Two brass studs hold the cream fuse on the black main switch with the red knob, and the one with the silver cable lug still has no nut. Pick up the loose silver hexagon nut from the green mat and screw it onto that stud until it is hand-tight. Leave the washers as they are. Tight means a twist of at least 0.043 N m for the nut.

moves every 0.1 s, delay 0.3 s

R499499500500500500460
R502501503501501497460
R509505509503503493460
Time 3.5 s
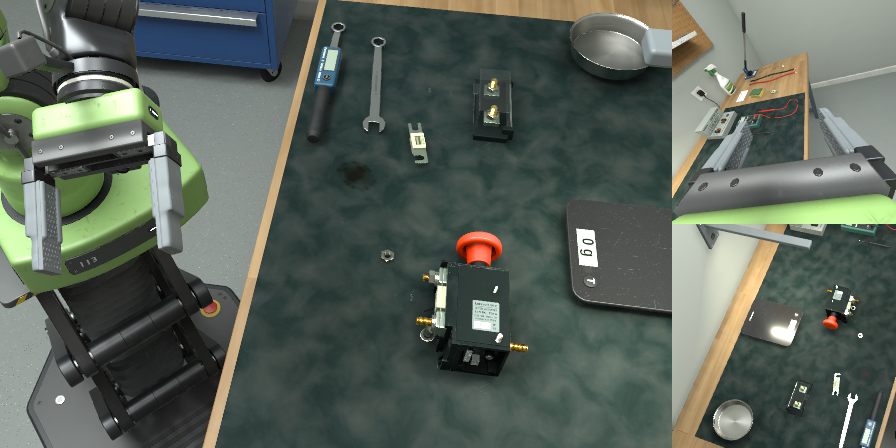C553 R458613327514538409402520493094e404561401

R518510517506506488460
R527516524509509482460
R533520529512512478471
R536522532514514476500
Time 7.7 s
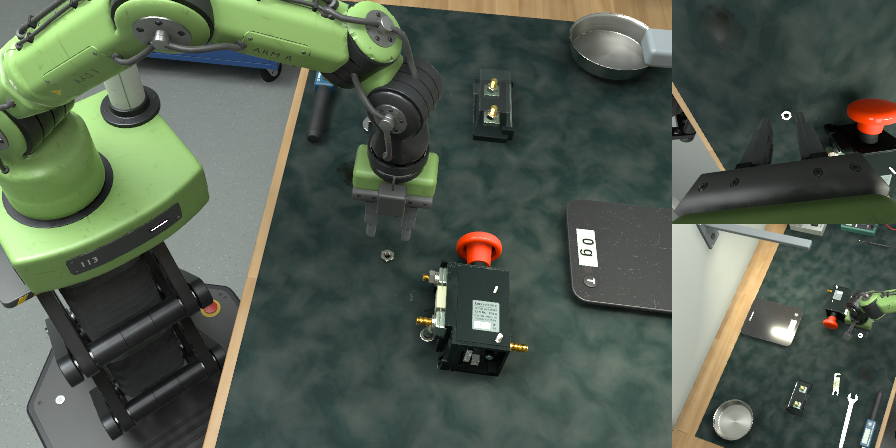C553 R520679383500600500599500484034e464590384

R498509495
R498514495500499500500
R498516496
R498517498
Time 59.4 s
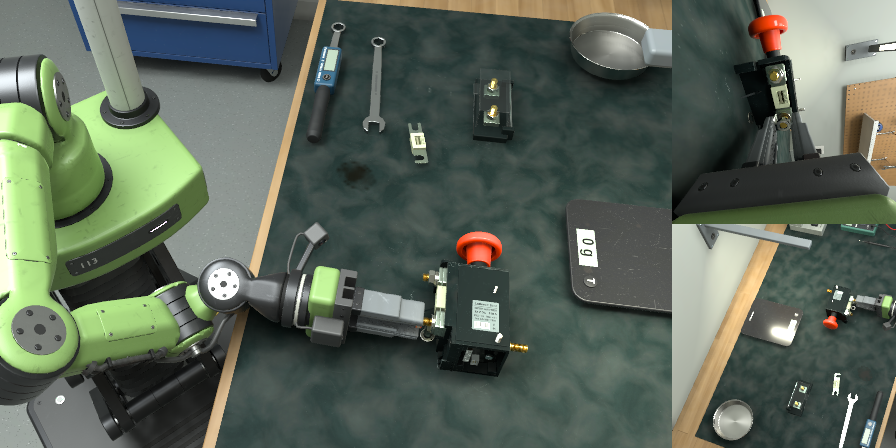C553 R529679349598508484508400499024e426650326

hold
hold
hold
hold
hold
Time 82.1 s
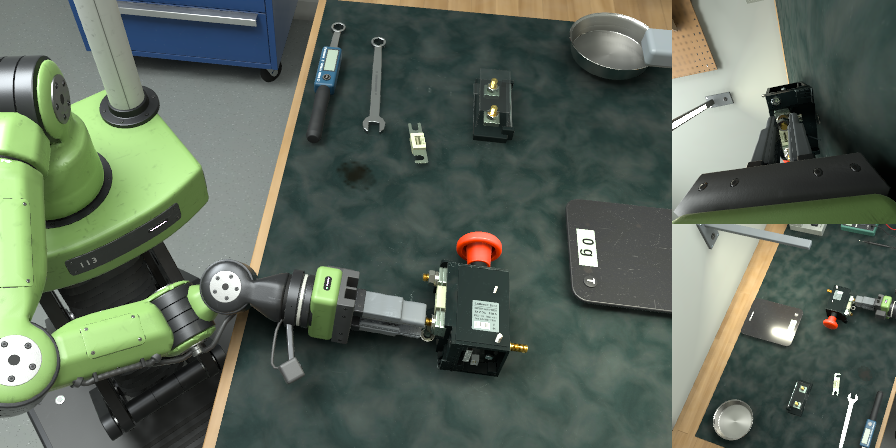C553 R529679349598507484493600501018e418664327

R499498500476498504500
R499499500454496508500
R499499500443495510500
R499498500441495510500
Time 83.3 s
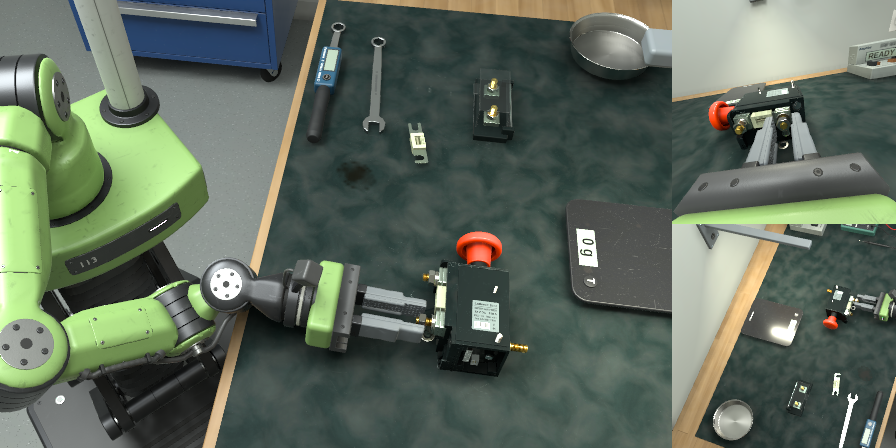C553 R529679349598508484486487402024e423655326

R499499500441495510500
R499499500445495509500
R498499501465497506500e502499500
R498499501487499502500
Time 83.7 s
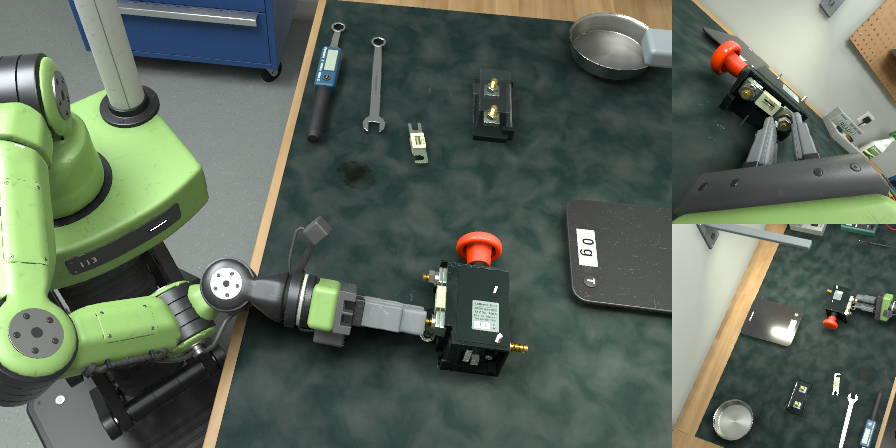C553 R529679349598508485499415448024e426651326

R499498500498500500500
R499498500
hold
R499499501500500500490
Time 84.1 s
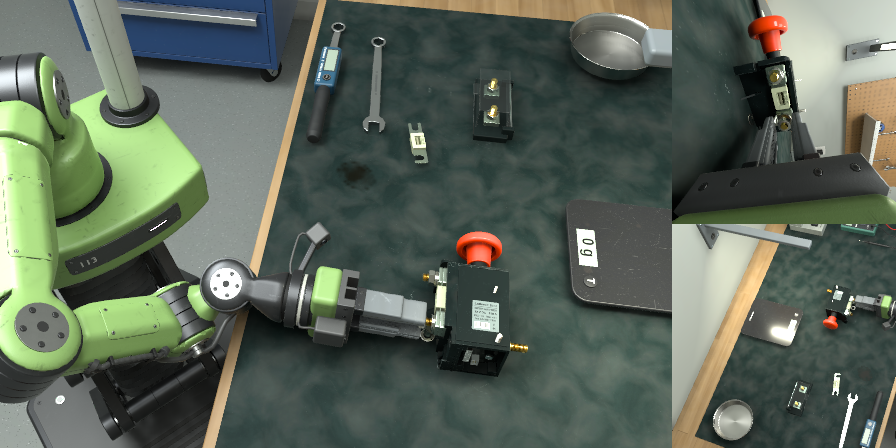C553 R529679349599508485508400499024e427650326

hold
hold
hold
R499499500504500499500
R499499500524502496500
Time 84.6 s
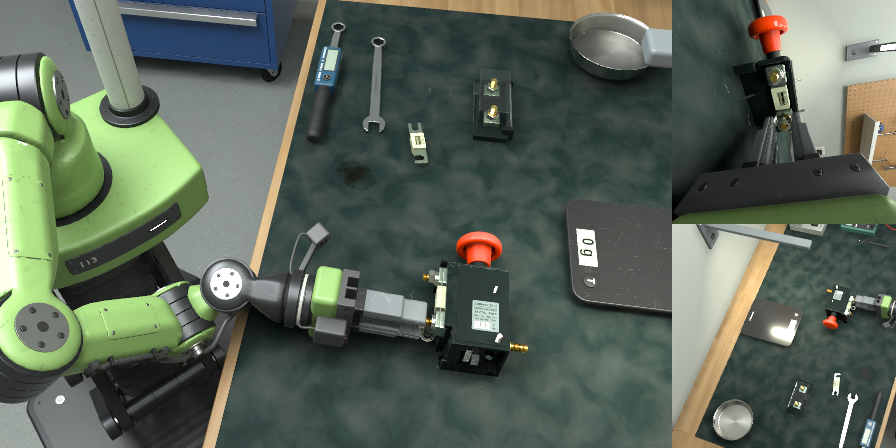C553 R530679349598508485508400499024e427650326

R499499500547504492496
R499499500557505490500
R499499500559505490500
R499499500560505490500
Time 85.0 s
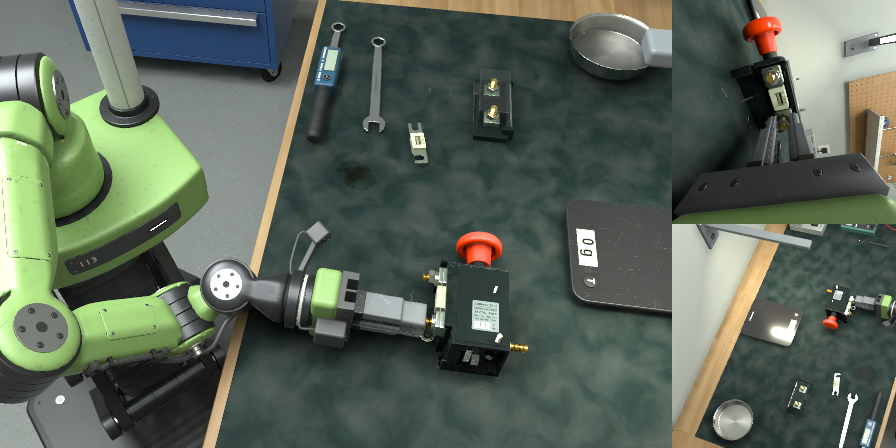C553 R530679349599508485505401484017e426650326

R499499500559505490500
R499499500559505490500
R499499500559505490500
R499499500559505490500
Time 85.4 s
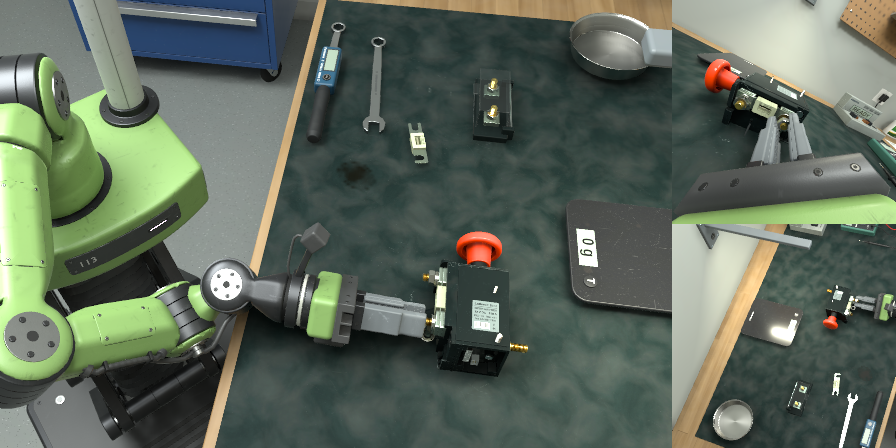C553 R530679349599508485491449415017e424653326

R499499500560505490500
R499499500560506490500
R499499500560506490500e493515502
R499499501559505490500
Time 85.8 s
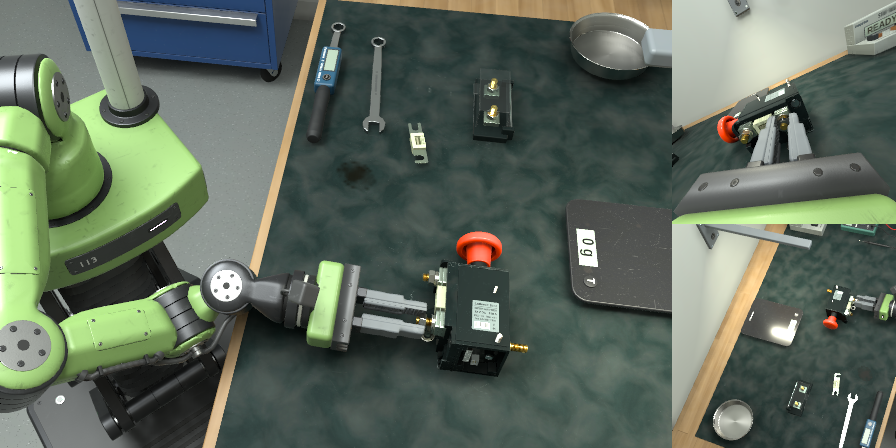C553 R530679349599508485483534408017e421657326

R499499500555505491500
R499499500535503495500
R498499500513501498500
hold
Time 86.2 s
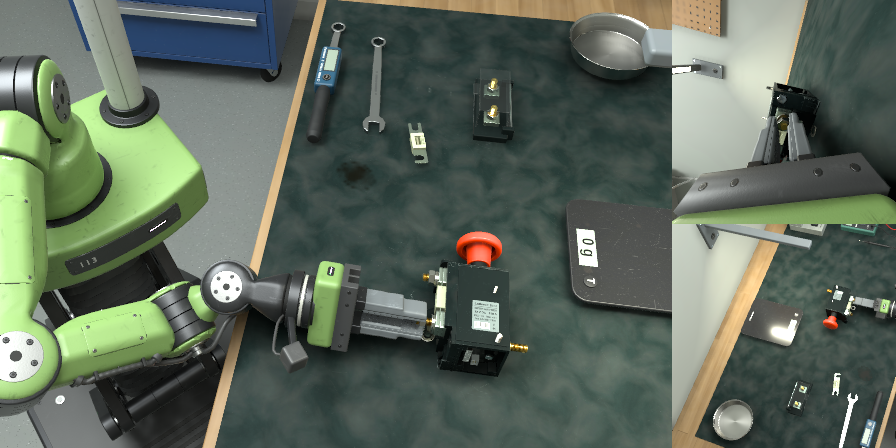C553 R530679349599507485488595470017e419663327

hold
R499499501500500501510
R499499501500500500507
hold
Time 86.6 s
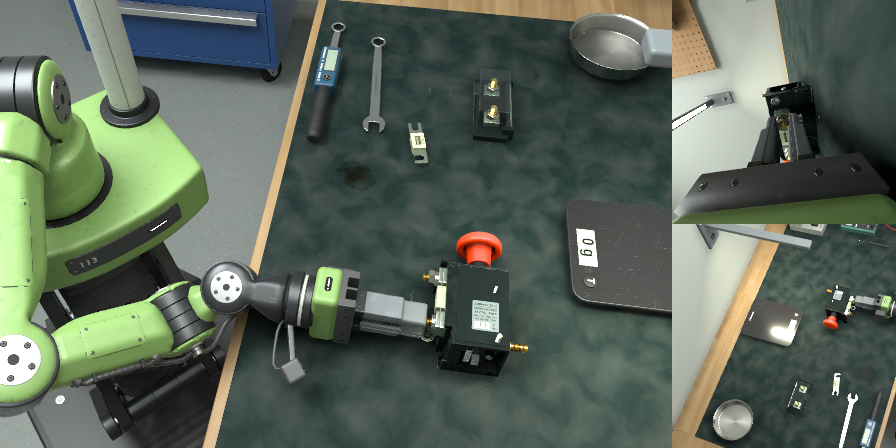C553 R530679349599507485493600501017e418664327

hold
hold
hold
R498498500487499503500
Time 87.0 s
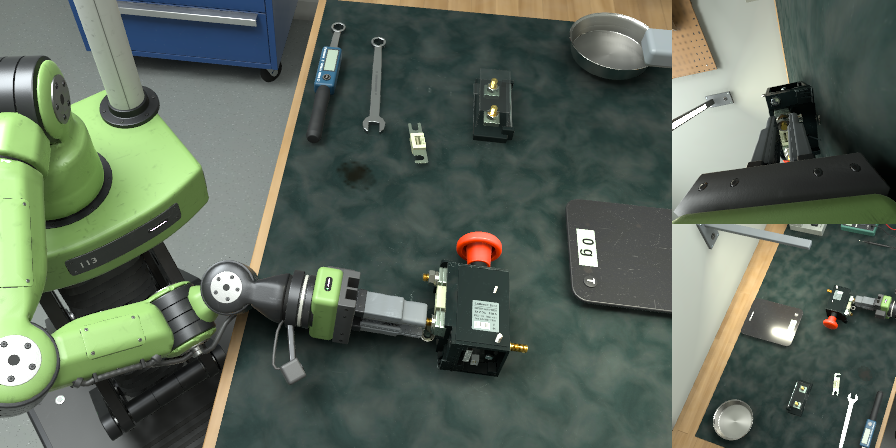C553 R530679349599507485493600501021e418664327

R499498500463497507500
R499499500446496509500
R499499501442496509500
R499498501441495510500
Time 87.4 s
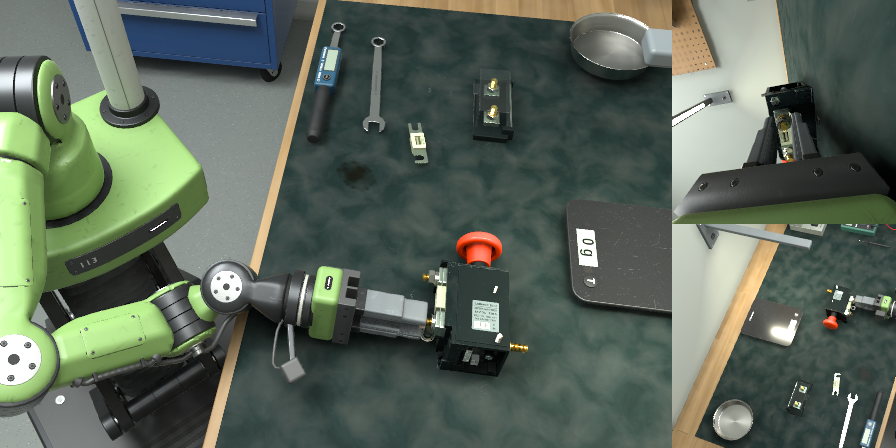C553 R530679349599508485491599494024e418663327

R499499501441495510500
R499499500440495510500
R499499500440495510500
R499498500441495510500e506495500
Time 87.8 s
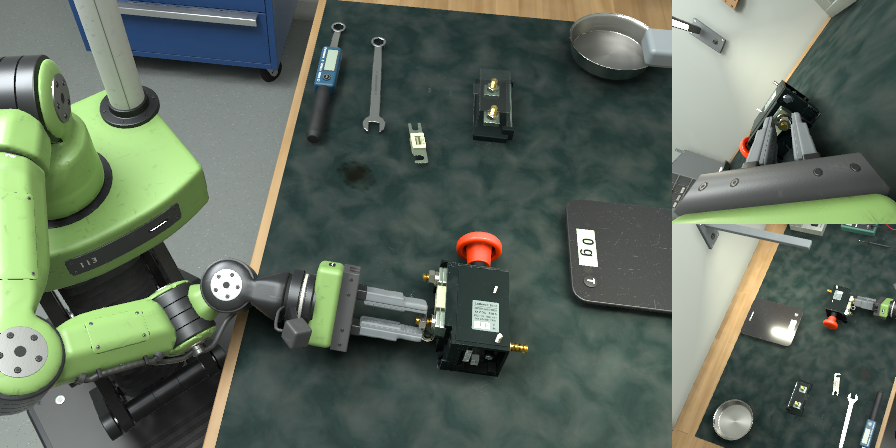C553 R530679349598508485483561422024e421659326

R499499501441495510500
R499498501440495510500
R499498501440495510500
R499499500441495510500
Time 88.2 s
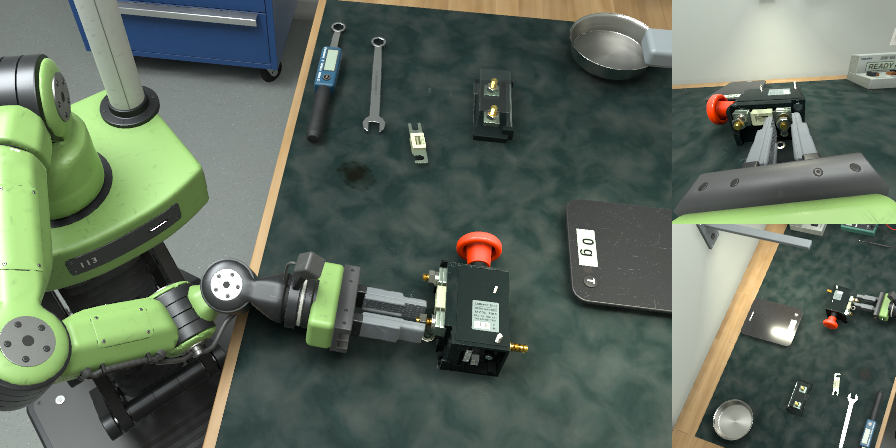C553 R530679349598508485487476404024e423655326

R499499500441495510500
R499499501453496507500
R499499501477498503500
R499499500494500501500
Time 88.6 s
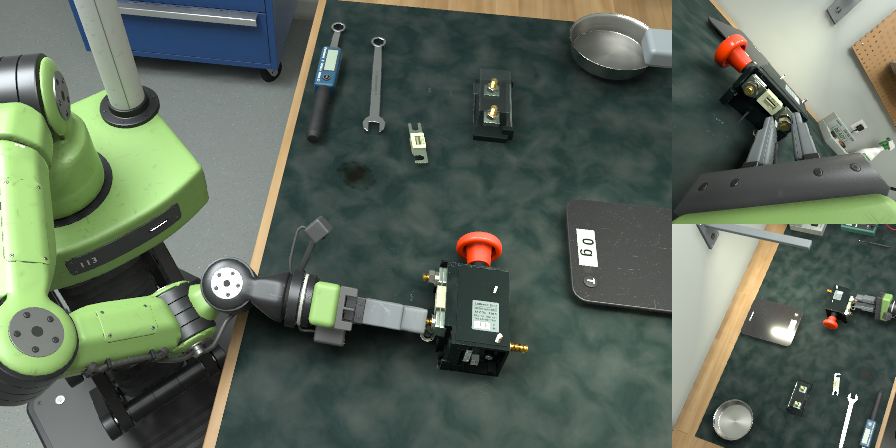C553 R530679349598508485501410457024e426651326

hold
hold
R499499501500500500490
hold
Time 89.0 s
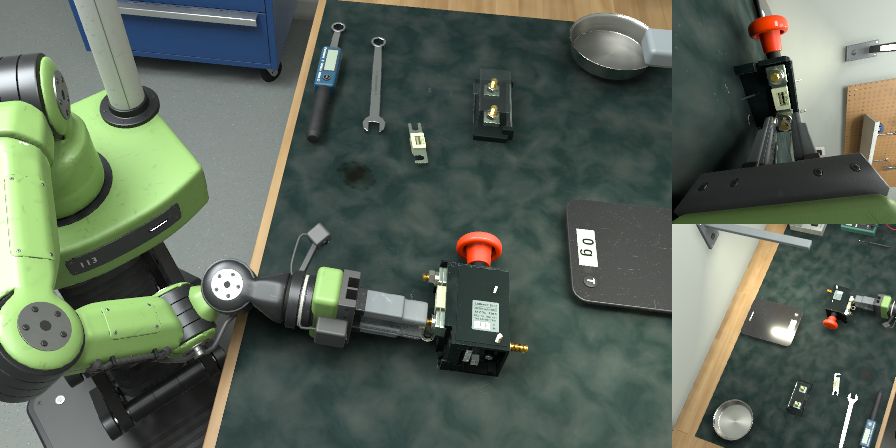C553 R530679349598508485508400499024e427649327

hold
hold
R498499500513501498500
R498499501537503494496
R498499501554504491500
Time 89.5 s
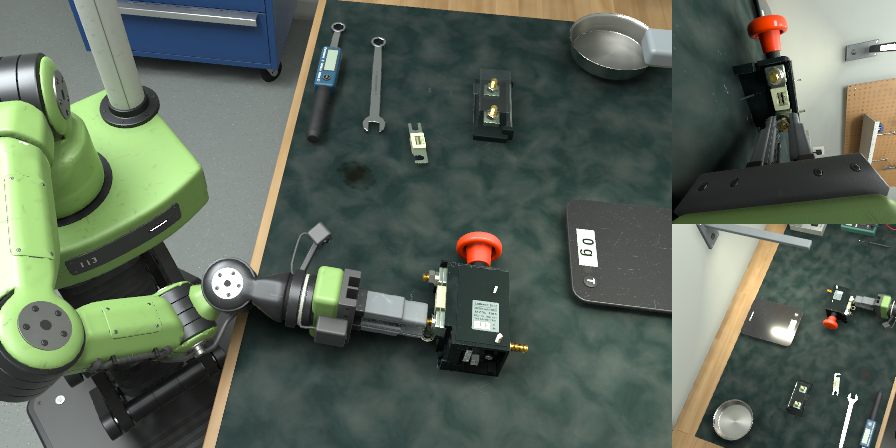C553 R530679349598508484508400499017e427649327

R498499501559505490500
R498499501559505490500
R498499501559505490500
R498499501559504490500e491513500
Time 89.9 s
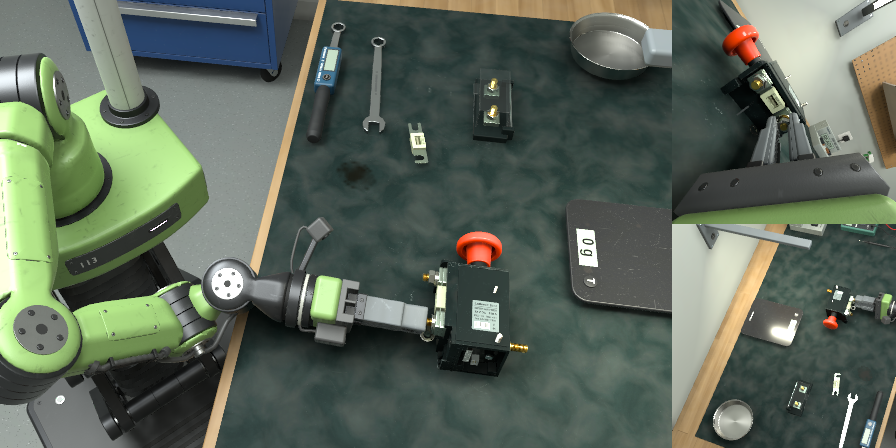C553 R530679349599508485500411454017e426651326

R498499501560505490500
R498499501560505490500
R499499501560505490500
R499499501560505490500
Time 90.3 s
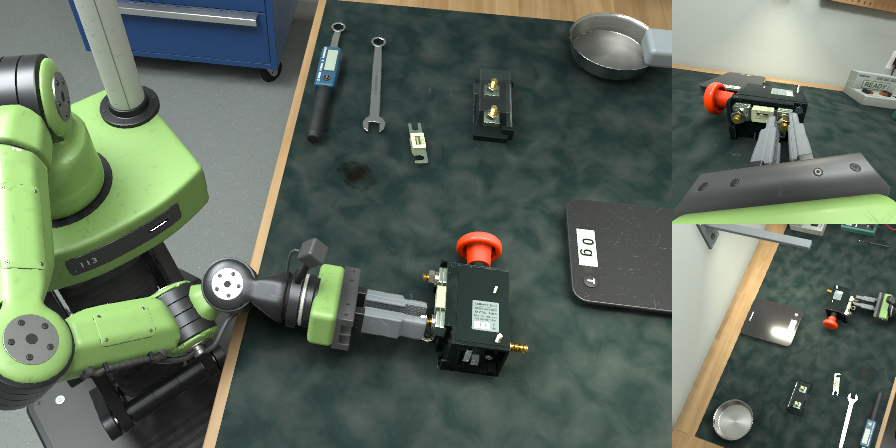C553 R530679349599508485487479403017e423655326

R499499501560505490500
R499499501559505490500
R499499501559505490500
R499499501546504492500
